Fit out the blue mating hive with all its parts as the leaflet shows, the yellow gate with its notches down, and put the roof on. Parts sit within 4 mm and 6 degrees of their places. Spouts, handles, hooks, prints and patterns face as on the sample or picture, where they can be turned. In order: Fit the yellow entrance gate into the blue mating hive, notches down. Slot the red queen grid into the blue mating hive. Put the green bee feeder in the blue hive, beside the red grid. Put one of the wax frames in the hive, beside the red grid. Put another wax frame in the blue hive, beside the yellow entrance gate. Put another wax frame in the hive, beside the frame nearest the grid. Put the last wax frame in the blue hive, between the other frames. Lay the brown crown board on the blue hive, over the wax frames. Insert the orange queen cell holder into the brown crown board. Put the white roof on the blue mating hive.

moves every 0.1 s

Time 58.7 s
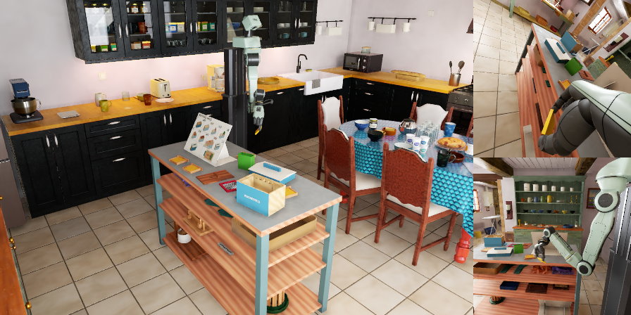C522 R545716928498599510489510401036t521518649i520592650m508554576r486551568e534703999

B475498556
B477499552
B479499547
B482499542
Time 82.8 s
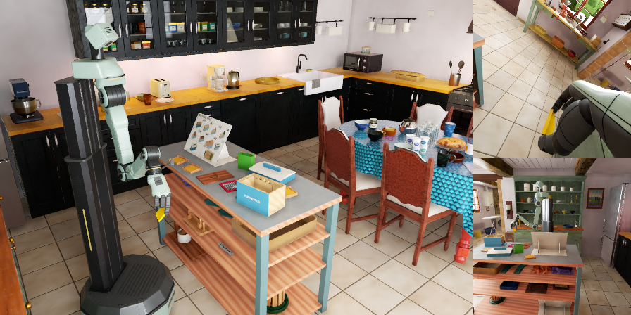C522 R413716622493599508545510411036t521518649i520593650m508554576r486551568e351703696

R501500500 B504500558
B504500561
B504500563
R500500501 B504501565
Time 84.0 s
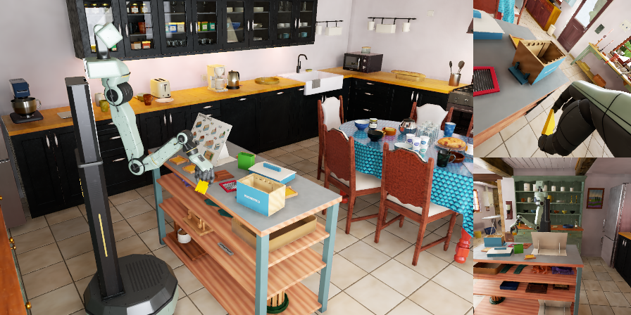C522 R453716691490599502587510451036t521518649i520593650m508554576r486551568e360703718

B503501553
B503501547
R500500499 B502501542
B502501537
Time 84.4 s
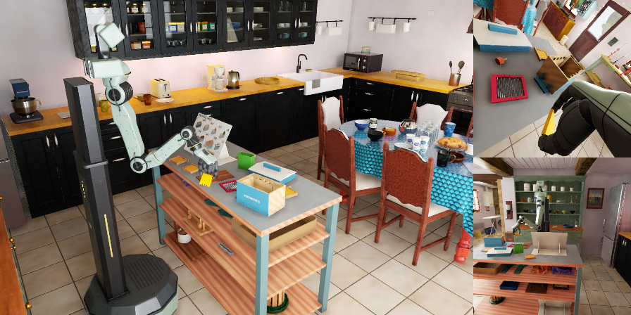C522 R456716711490599501593510465036t521518649i520593650m508554576r486551568e361703724

B502501531
Rt500517497 B501501525
B501501518
B500501513
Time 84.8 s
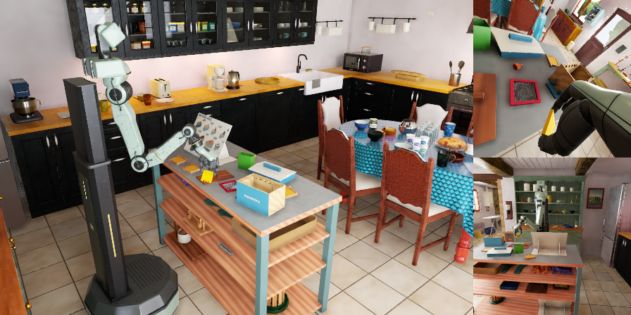C522 R457716722490599500596510472036t520518649i520593650m508554576r486551568e360703727

R500500499
hold
hold
hold
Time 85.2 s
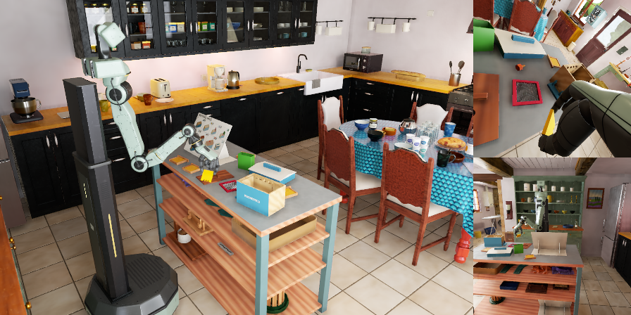C522 R456716723490599500596510473036t520518648i520593650m508554576r486551568e360703727

R501494500500502499500 B500500500
R503488500501505497500
R506487500501511494500
R509489499502518491500
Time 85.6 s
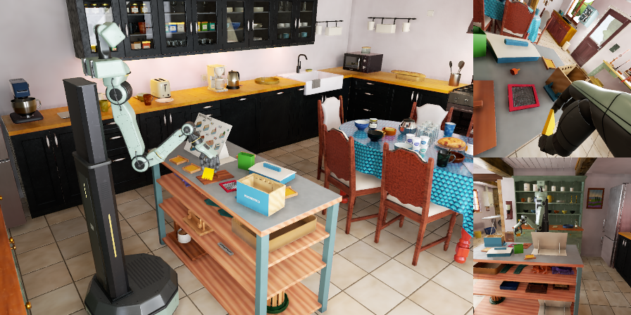C522 R458712723495600502593505465036t520518648i520593650m508554576r486551568e361703728

R512492499502522488500
R514495499502524487500
R515498499502525486500
R516499498502525486500
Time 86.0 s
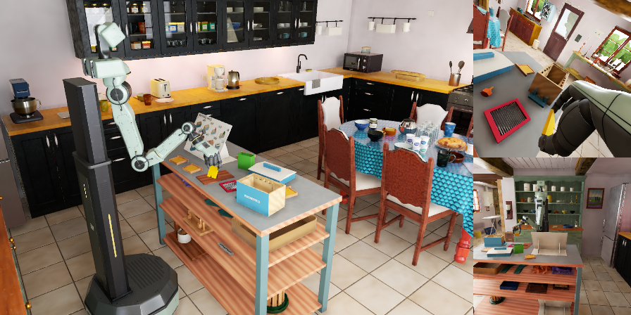C522 R465710723516599504574491434036t520518648i520593650m508554576r486551568e359703729

R518500498502525486500
R520500497502525486500
R520501496501525486500
R521503495501525486500
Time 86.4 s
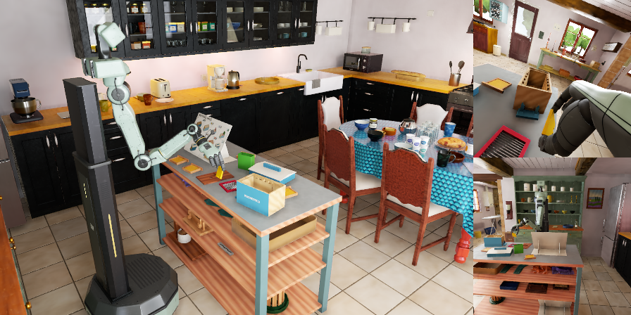C522 R475710721536593496540481410036t520518648i520593650m508554576r486551568e363702732

R521503496501525486500
R520503496501526486500
R519504495501526486500
R519505495502525486500
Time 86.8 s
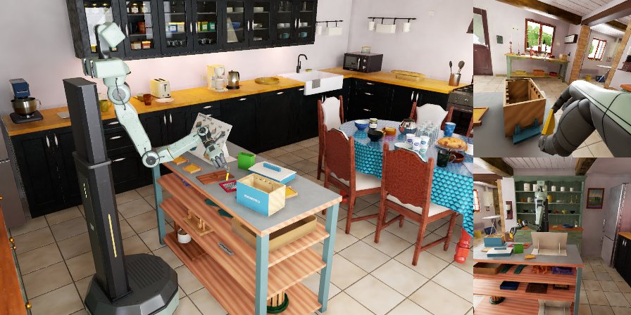C522 R484711718551584480498478402036t520518648i520593650m508554576r486551568e373699737

R519505495502525486500
R519505494502525487500
R519506494502524487500
R519507493502523487500
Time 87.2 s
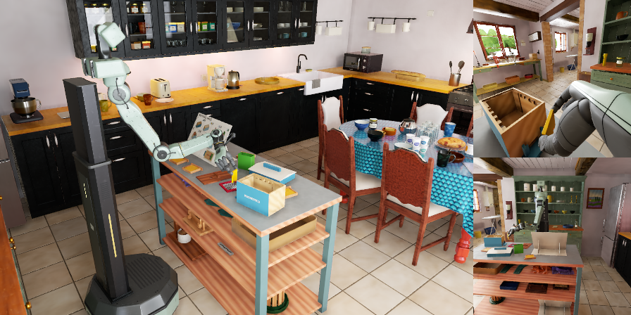C522 R493713715557573461458486411036t520518648i520593650m508554576r486551568e389692741

R519508492503521488500t502518498
R518509491503518490500
R516511490503513493500
R514511491502508495500
